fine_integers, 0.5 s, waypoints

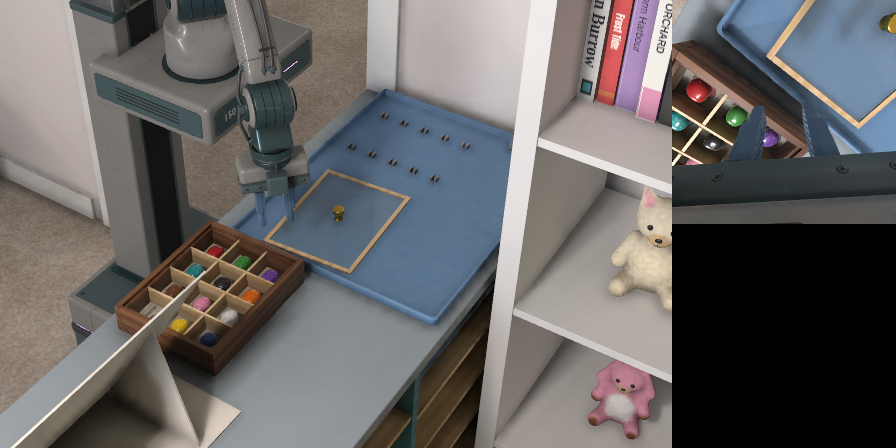R 443 -295 94, 1 1 -100, 68 74 1, 34. Base. Camera 1302 -1418 1291, -42 63 -65, 84 55 0
44323,-29547,9438,11367,29258,192,3412,0,0,0

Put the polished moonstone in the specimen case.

48908,-18476,9394,2108,31315,477,3412,1,-3,2
